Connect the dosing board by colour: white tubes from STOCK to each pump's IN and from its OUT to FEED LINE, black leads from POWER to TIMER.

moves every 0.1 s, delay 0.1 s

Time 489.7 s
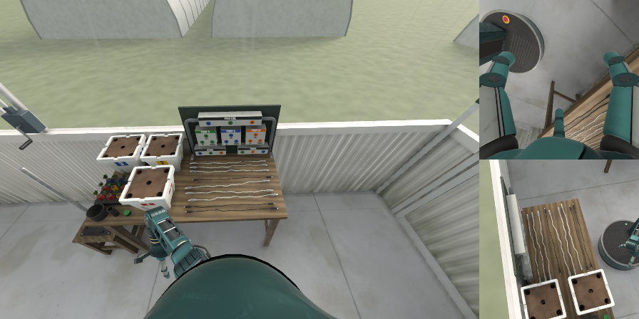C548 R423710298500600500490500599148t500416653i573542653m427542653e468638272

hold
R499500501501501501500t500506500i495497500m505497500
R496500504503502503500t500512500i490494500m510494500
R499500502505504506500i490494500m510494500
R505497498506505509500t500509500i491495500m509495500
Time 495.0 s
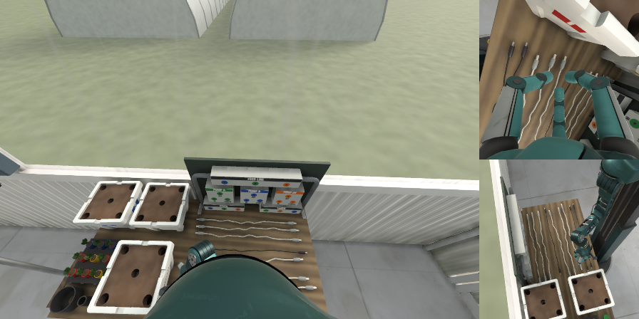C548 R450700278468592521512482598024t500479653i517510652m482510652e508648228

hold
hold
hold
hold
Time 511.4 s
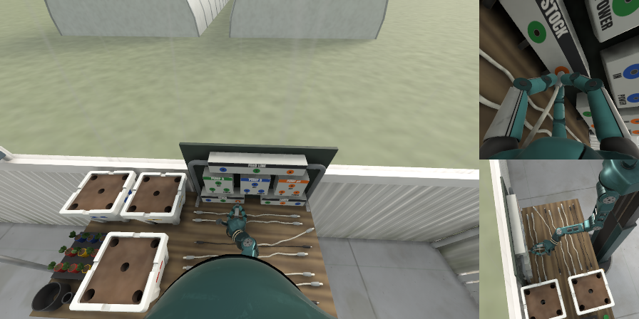C548 R497704351504523597587451508008t500488652i510506651m489506652e498649241

R501498506
R501498508t500533476i463479464m538478462
R501498510501500500500t500536472i460477458m541476456
R501498512t500539468i458476452m544475450
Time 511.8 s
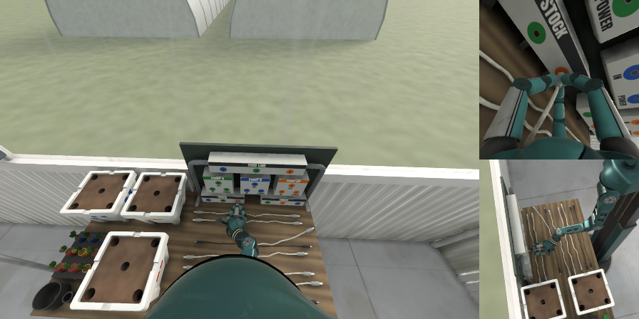C548 R497704352504523597587451508008t500488652i510506651m489506652e498649242

R502498514
R502498515i458476453
R502497517i458476452
R502497519
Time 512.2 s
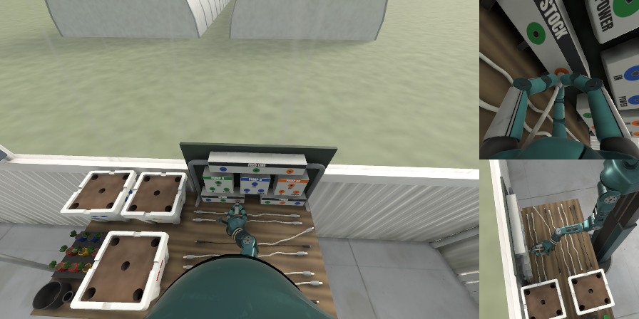C548 R497704354504523597587452508007t500488651i510506651m489506651e499650244

R502498519
R502497519
hold
hold
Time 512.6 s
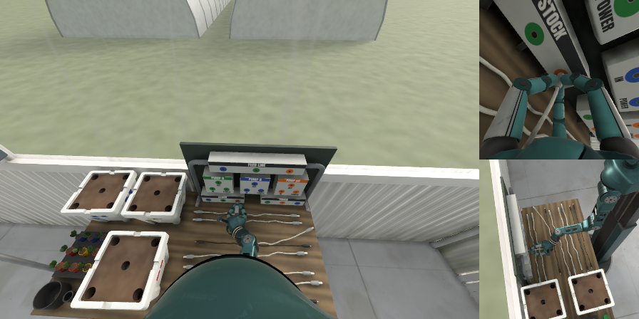C548 R497704356504523597587452508007t500488651i510506650m489506651e499650246

hold
R501498515
R501498511
R501498508
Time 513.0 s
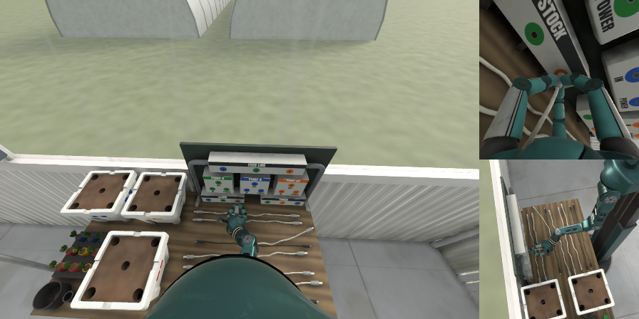C548 R497704355504523597587452508007t500488651i510506650m489506651e499650245

R501499504
R501499500
R501499498
R500499497t500537471i460477456m542476454
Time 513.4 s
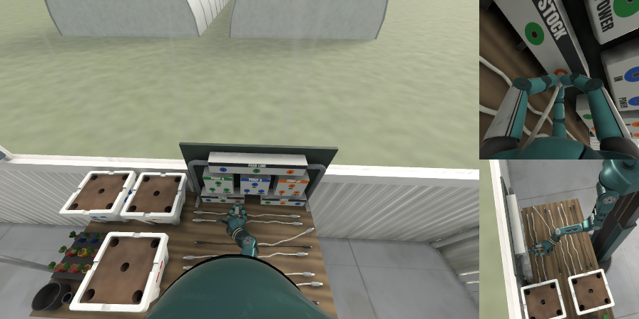C548 R497704353504522597587451508007t500488651i510506650m489506651e499649242

hold
Rt500538468i459476452m543475450
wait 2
Rt500522487i475485481m527484480
Rt500500501i499500500m501500500
Rt500499500i501500500m499500500
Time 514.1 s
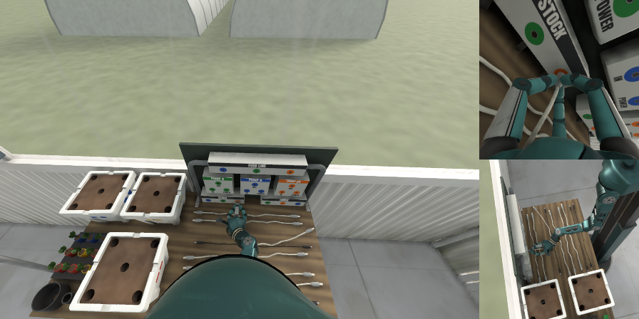C548 R497704353504522597587451508008t500488651i510506651m489506652e498649242

Rt500499499i501500499
Rt500499499i501500499m499500499
Rt500499499i502501499m499501499
Rt500496500i505503501m496502500
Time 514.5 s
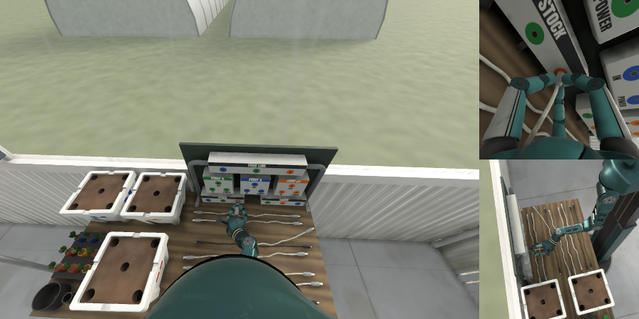C548 R497704352504522597587451508014t500484652i512507651m486508652e498649242

Rt500495500m496502500
hold
Ri502501501
R500498496499500500500
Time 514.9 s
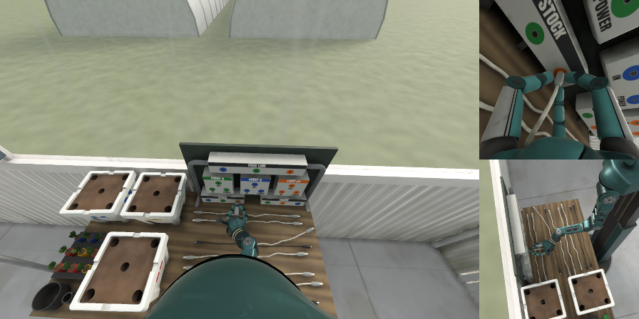C548 R497704352504522597587451508022t500480652i516509652m483510652e498649242

R500493489498500500500
R498486484495499500500i501501500
R496479483491497501500
R494477485489493500500
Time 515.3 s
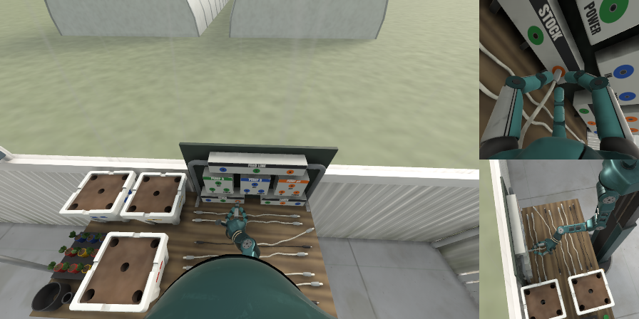C548 R496700347503528596587452512024t500479652i517510652m482510652e497649236

R491481490489489499500
R488488494491486499500
R486494497494484499500
R484498498497483499500
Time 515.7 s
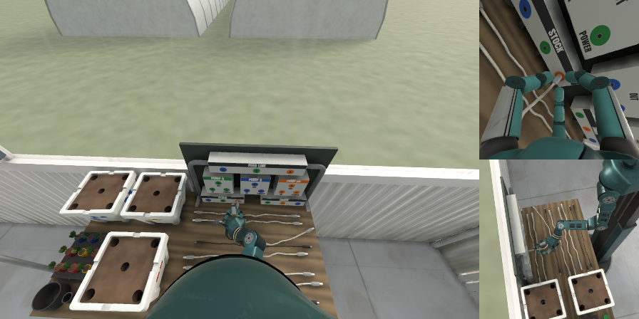C548 R491693342487542590582454534025t500479652i518510652m482510652e496649234

R483500499498482500500
R483502499498482500500
R482504499498482499500
R481505500498482499500
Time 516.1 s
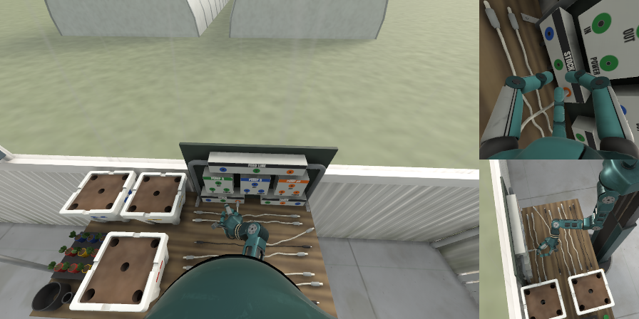C548 R483694342464546581570455556025t500479652i518510652m482510652e498649241

R481505500497482499500
R481505499497483498500
R480506499497483498500
R479507499497482498500
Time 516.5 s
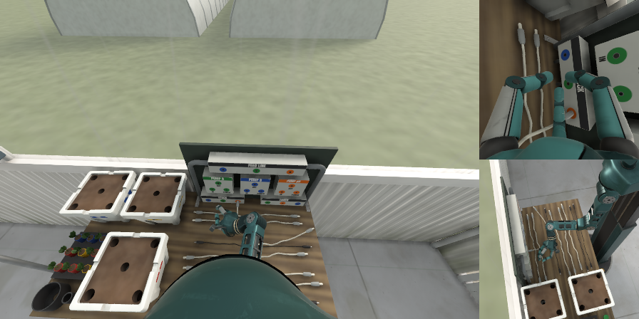C548 R474696340445550567551456574025t500479652i518510652m482510652e500649250

R480507499497482498500
R480507499497483497500
R480508498497483496500
R479511498498482496500
